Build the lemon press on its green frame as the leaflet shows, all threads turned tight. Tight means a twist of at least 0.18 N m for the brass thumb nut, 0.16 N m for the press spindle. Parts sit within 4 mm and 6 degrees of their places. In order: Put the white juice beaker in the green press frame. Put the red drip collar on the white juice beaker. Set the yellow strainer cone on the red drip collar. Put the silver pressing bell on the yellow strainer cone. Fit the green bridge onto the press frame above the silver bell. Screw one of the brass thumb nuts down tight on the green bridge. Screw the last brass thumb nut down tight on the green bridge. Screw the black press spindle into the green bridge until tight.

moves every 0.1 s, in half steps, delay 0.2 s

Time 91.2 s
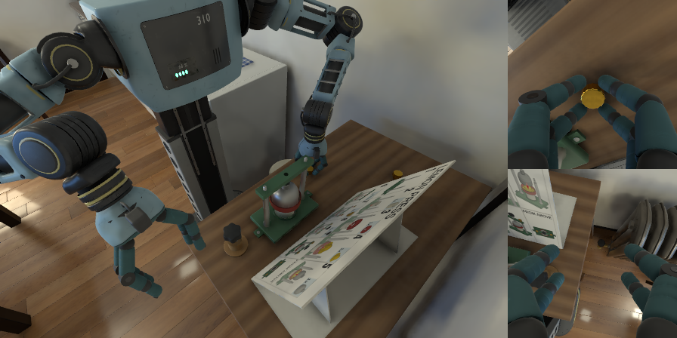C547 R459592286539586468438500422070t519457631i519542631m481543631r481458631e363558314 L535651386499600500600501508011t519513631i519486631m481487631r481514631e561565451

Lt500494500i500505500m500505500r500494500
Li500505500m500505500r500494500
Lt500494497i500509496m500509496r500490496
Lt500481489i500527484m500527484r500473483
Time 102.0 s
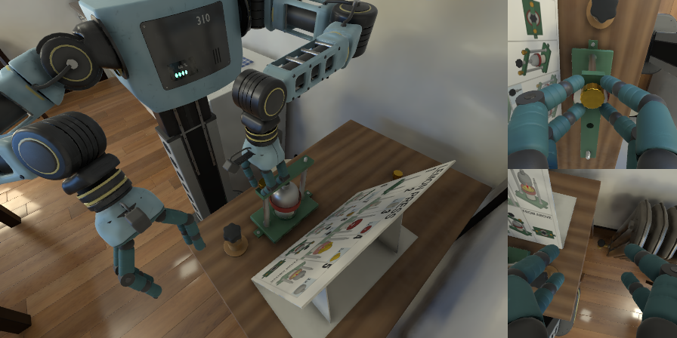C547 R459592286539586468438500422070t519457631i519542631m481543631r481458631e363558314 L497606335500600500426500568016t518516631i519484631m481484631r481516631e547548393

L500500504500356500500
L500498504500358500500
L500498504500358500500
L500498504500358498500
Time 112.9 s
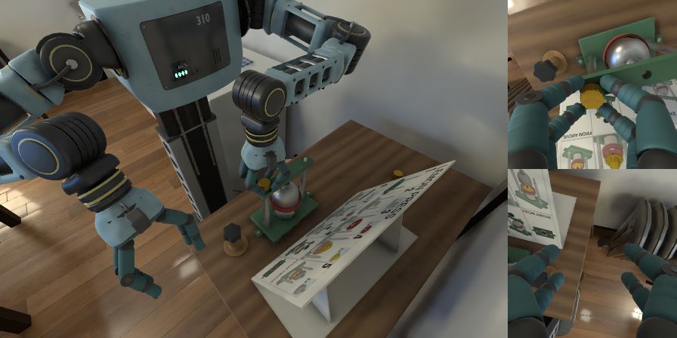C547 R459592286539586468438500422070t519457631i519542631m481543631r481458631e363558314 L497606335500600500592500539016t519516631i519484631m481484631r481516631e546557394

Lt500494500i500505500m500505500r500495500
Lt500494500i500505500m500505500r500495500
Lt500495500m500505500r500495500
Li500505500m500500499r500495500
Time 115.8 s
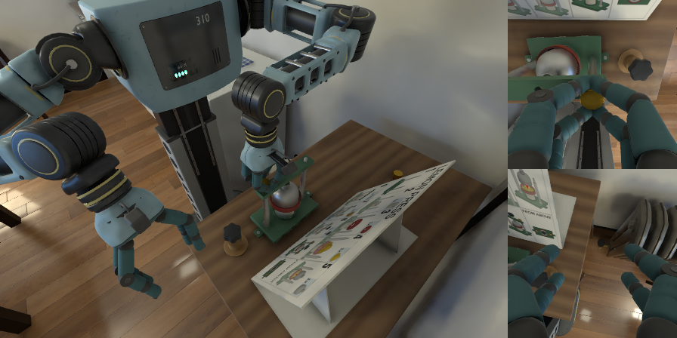C547 R459592286539586468438500422070t519457631i519542631m481543631r481458631e363558314 L497606335500600501414500449000t519502630i519493631m481495630r481504630e547550393

L502498504498644500500
L502498504500644500500
L502498504500644500500
L502498504500644500500
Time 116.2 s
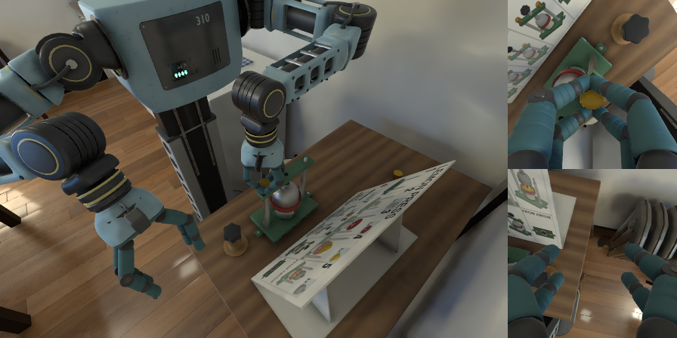C547 R459592286539586468438500422070t519457631i519542631m481543631r481458631e363558314 L497606335500600500404500527000t519502630i519493631m481495630r481504630e547549393

L502498504500642502500
L502498502500642500500
L502498502500644500500
L502498502500644500500
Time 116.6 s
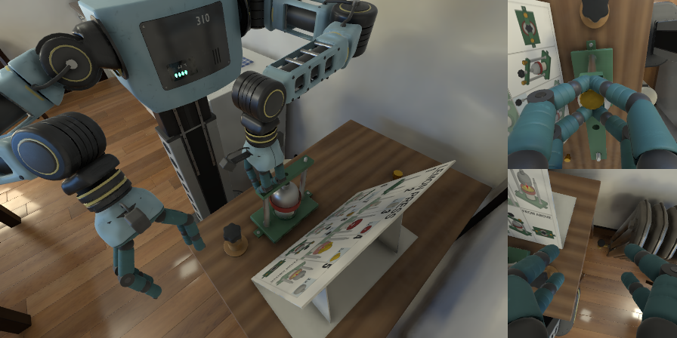C547 R459592286539586468438500422070t519457631i519542631m481543631r481458631e363558314 L497607335500600500453500588000t519502629i519493631m481495630r481504630e547547393

L502498502500644500500
L500498502500620500500t500476483i500538469m500536470r500463469
L500498504500576500500t500490492i500523485m500520486r500479485
Lt499507500i500500498m500498499r500502498
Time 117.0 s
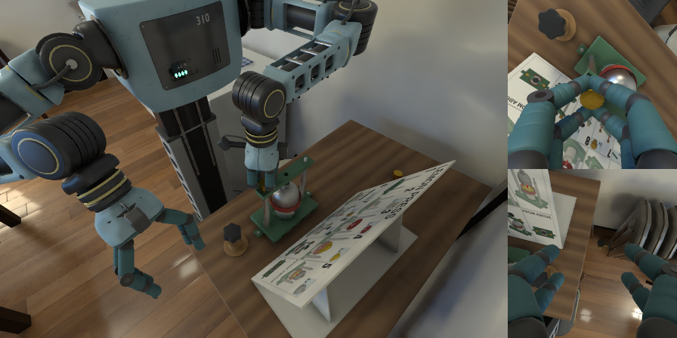C547 R459592286539586468438500422070t519457631i519542631m481543631r481458631e363558314 L497607335500600500531500595000t519502630i519493631m481495630r481504630e547547393

Lt499514502i500491501m500489502r500511501
L500498504i500491501
Lt500509502i500491502m500491502r500509502
Lt500503500i500496500
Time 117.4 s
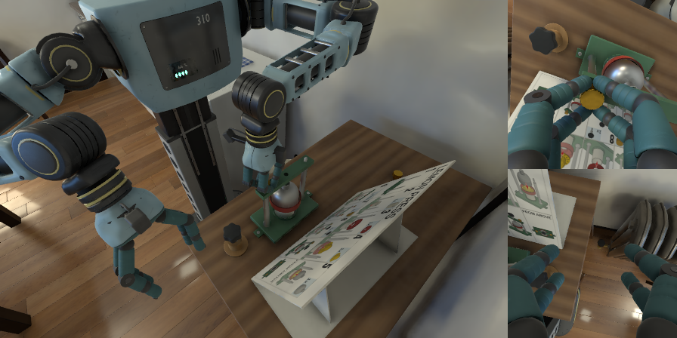C547 R459592286539586468438500422070t519457631i519542631m481543631r481458631e363558314 L497606335500600500553500585005t519511630i519490630m481490630r481510630e547546393

Lm500498500r500502500
hold
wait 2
L502500504500456500500t500509500i500490500m500491500r500510500
L502500504500410500500
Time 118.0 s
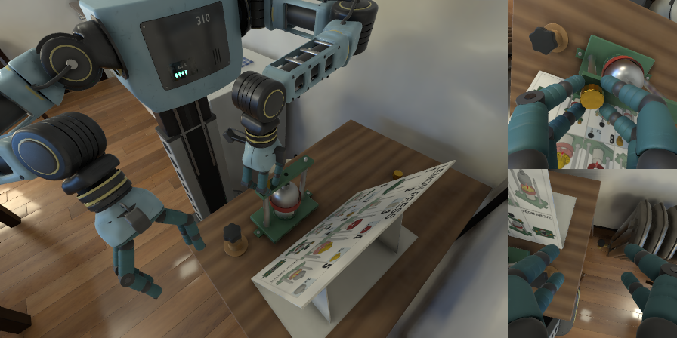C547 R459592286539586468438500422070t519457631i519542631m481543631r481458631e363558314 L497606335500600500553500585016t519516631i519484631m481484631r481516631e547546393

L502500504500374500500i500492500m500492500r500508500
L500498504498362500500
L500498504498360500500
L500498504498358500500
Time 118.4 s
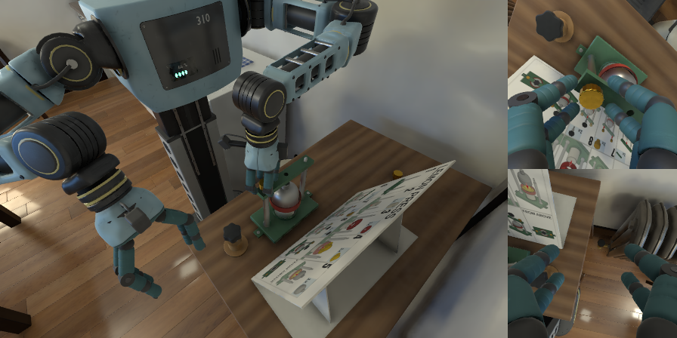C547 R459592286539586468438500422070t519457631i519542631m481543631r481458631e363558314 L497607336500600501517499598033t519525631i519476631m481476631r481524631e547547393

L500498504500358500500
L500498502500356500500
L500500502500356500500
L500500504500358500500
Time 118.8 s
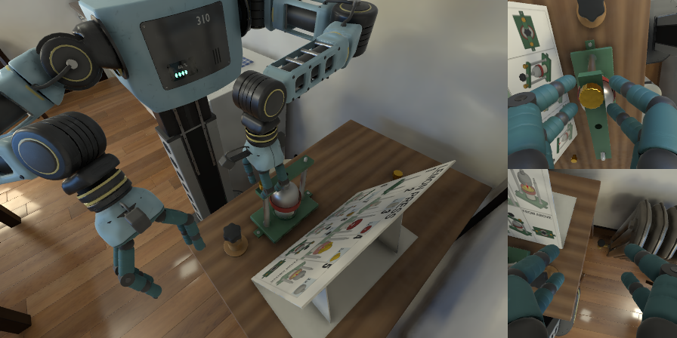C547 R459592286539586468438500422070t519457631i519542631m481543631r481458631e363558314 L497606336500600500441500581035t519525631i519475631m481475631r481525631e548548393

L500500504500358500500
L498498504500358500500
L498498504500356500500
L496498506500356500500
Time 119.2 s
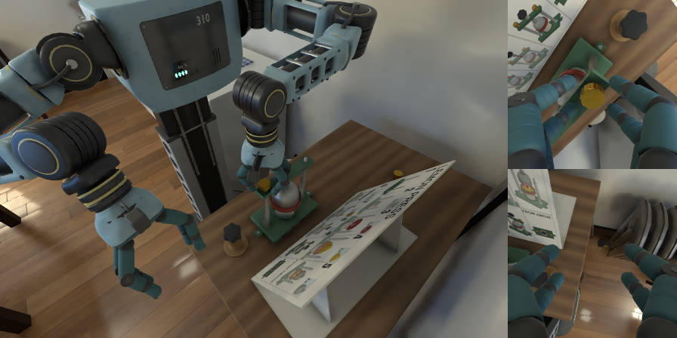C547 R459592286539586468438500422070t519457631i519542631m481543631r481458631e363558314 L497607336500600500401500514035t519525631i519474631m481475631r481525631e547549393

L494500506500358498500
L492500506500358498500
L490498504500358500500
L488498500500356500500
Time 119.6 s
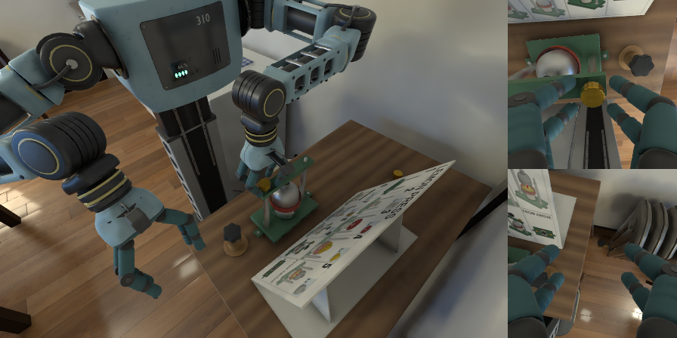C547 R459592286539586468438500422070t519457631i519542631m481543631r481458631e363558314 L496606336500600500422500438035t519525631i519474631m481475631r481525631e547550393

L490498496500356500500
L492498492500356500500
L494498488500358500500
L497498486500358500500
